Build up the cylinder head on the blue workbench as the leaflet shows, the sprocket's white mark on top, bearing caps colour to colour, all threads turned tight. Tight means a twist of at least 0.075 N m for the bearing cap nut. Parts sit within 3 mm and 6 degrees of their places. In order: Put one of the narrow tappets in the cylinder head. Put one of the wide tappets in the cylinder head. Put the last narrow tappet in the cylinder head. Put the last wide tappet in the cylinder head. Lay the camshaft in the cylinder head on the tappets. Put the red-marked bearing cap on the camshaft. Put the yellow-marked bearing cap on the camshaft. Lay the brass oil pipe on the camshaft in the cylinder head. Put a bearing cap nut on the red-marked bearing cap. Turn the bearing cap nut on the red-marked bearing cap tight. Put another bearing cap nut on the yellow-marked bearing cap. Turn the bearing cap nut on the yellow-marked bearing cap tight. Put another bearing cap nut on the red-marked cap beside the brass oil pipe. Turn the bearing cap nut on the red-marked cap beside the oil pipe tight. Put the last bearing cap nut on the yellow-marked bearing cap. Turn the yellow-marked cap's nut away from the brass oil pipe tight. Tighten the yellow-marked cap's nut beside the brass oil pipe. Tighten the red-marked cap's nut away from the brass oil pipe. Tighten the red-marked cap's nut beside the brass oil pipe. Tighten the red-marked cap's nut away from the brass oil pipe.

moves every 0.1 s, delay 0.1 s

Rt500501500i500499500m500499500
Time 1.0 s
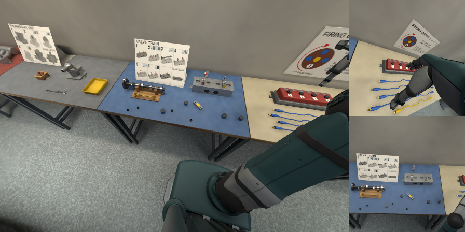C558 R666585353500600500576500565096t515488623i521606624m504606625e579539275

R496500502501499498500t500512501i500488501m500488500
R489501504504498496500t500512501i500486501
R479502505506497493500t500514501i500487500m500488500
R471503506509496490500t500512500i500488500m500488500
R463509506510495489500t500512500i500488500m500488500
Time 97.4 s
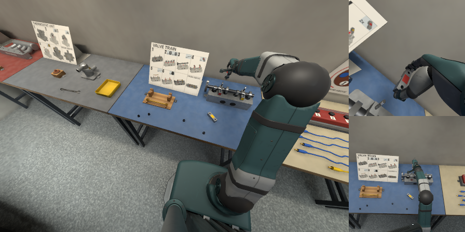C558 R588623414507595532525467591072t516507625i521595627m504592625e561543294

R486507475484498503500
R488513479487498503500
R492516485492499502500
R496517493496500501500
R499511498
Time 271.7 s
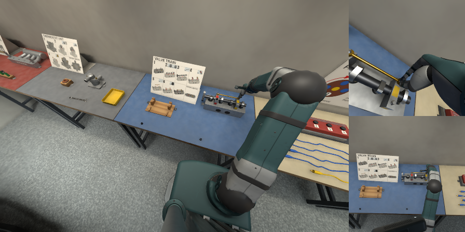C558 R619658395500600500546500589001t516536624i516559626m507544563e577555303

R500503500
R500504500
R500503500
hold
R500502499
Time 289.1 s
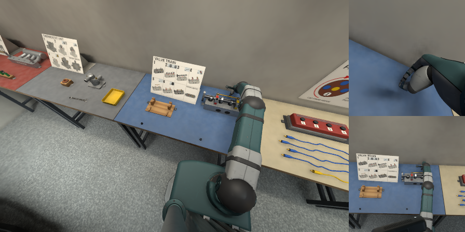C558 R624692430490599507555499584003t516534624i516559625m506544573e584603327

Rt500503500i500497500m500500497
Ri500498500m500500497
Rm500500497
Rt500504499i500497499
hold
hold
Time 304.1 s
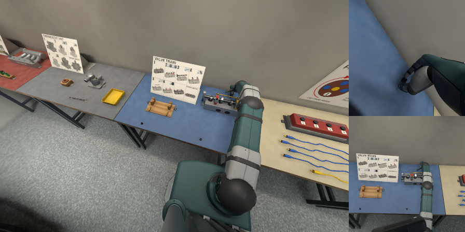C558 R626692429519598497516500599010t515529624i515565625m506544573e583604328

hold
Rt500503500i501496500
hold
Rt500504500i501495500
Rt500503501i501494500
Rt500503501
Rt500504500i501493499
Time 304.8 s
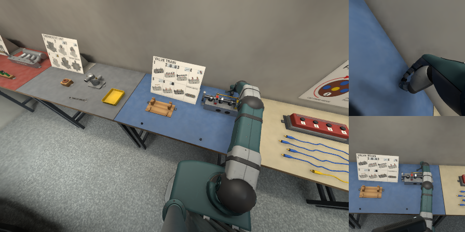C558 R626692429519598498516499599005t515533624i515563626m506544574e583603328

Rt500506499i501492499
Rt500504499i500495499
Rt501508497i501492497m500500498
Rt501512496i502488496m500500497
Rt501513495i502487495m500500497
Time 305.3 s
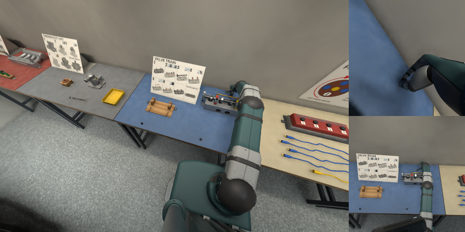C558 R626692429519598498516499599002t515535625i515560626m506544574e583603328

Rt501512496m500500497
Rm500500497
Rm500500497
Rm500500497
R500502499
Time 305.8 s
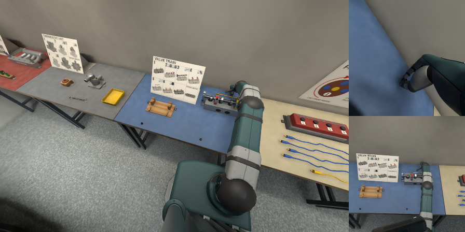C558 R626692429519598497516500599001t515536624i516560625m506544569e583603328

R500500499m500500497
R501498500
R501495500t501510497i502489497m500500497
R500495500t501506498i501493498m500500497
Rt500504499i500498499m500501499
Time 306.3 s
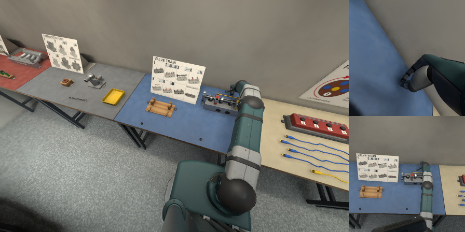C558 R626691429519598497516500599000t515538624i516557625m506544565e583603327

Ri500499500m500500501
Rt500502500
Ri500498500
R500498500t501503499i500497499m500500501
R500491500m500500502
R501486499500502501500i500496499
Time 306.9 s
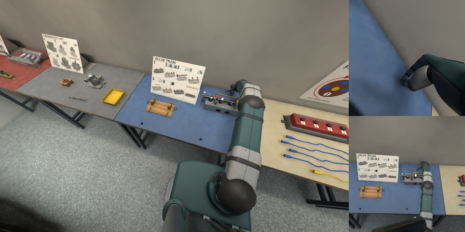C558 R626690429518598497516500599000t515541623i516555624m506544565e583602327

R501483497501507505500t500503499m500500501
R502486496502510507500t500498501i500501501m500499508
R502491497502509506500t499500501i500499501
R501497498i500498501
Rt500502501i501496500
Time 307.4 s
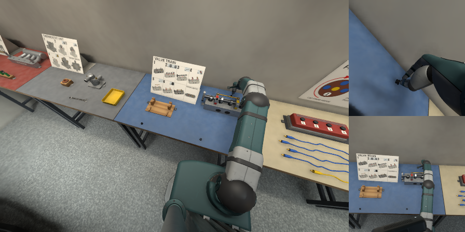C558 R626683428510599498527499596000t515540624i516554625m507543572e583596326

Rt500499500i500498499
Rt501505499i501493498m500500499
R500497500i501495498m500500497
R500492500i501495499
R500493499500502501500m500500497
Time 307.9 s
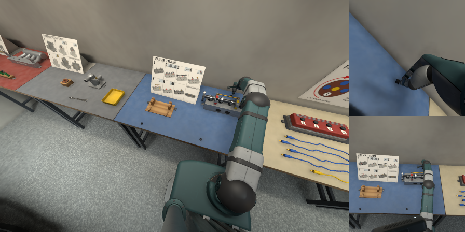C558 R626683427510599498528500596000t515540624i517552626m506543573e583595326

R500500499500503502500m500500497
R500505499500503502500
hold
hold
hold
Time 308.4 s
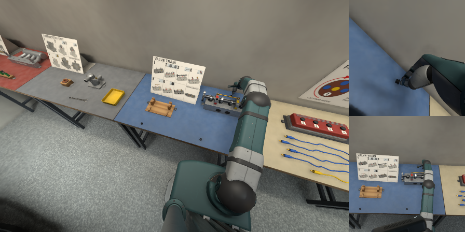C558 R626683427507600497531500595000t515540625i517551626m506543569e584595325

Rt500502499i500500499
Rt500489502i499513503m500500501
R500500500t500474503i498535503m500500503
Rt500456500i498548499m500500505
Rt501464498i500542495
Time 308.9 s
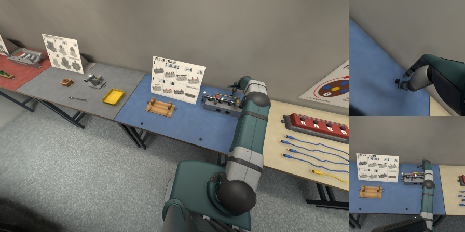C558 R626682427507600498531500595020t515523627i515574629m506543571e584595326

Rt500472495
hold
Ri500502499m500500501
hold
Rt500514501i499484501
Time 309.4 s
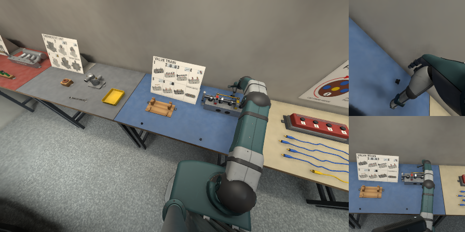C558 R626683427507600498531500595071t515488623i516606623m506543574e584595325

Rt500517499i499481496
Rt500515496i500483492
Rt500511490i501486484
Rt501511485i501489488
Rt501511487i501490492
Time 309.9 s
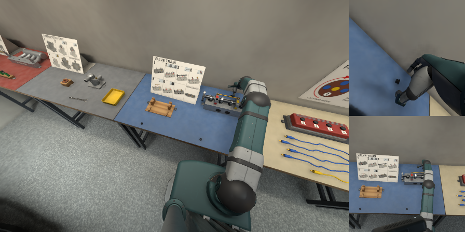C558 R626683427507600498531500595037t515509617i516579612m506543574e584595325

Rt501513492i501491498
Rt501510497i501495500
Rt500504499i500496500
hold
Ri500499500
Rt501502500
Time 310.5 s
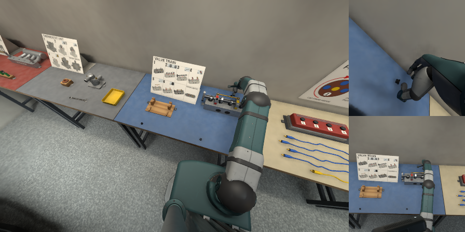C558 R626683427507600498531500595018t516523606i517568608m506543574e584595325

Rt500499500i500498500
Rt500501500i500499500
Rt500501499i500498499m500500499
Rt500502500i500501500m500501500
R500501500
R500501501
hold
R500501500
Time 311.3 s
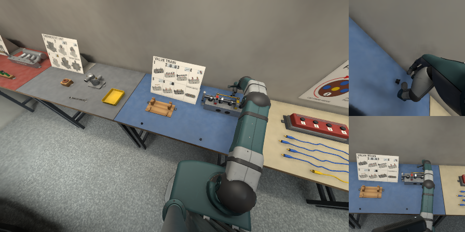C558 R626683427507600498531500595016t517525606i517568608m506544574e584595326

R500502500
hold
R500501501
R500502501
hold
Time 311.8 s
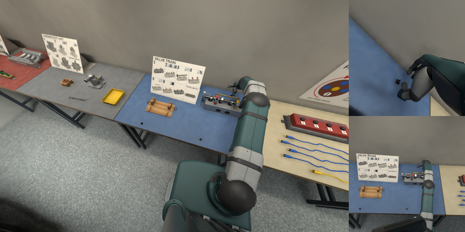C558 R626683427507600498531500595016t517525606i517568608m506544574e584596326

R500502501
R501502501
R501503501
R501503501
R500503501
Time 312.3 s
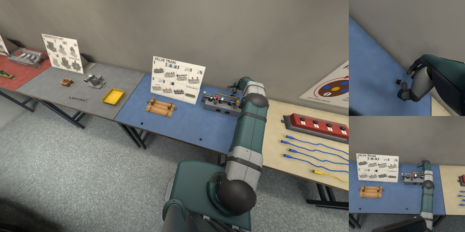C558 R626685428507600497531500595016t517525606i517568608m506544574e584598326

R500502501
R500503502
R500503502
R500504501
R501503501
